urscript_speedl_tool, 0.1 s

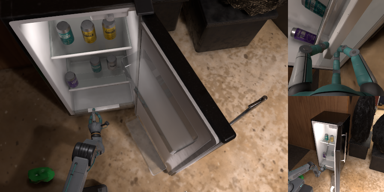R -238 1660 533, -14 22 96, 4 98 -22, 13, tips 0 -28 146, 6 6 147, -5 5 148. Camera 1837, 4 93 37, 100 -5 0

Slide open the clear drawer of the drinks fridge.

speedl(in_tool([0.012, 0.026, -0.115, 0.00, 0.00, 0.00]), a=5)
rq_move(213)
set_thumb([0.000, 0.000, 0.000])
set_index([0.000, 0.000, 0.000])
set_middle([0.000, 0.000, 0.000])
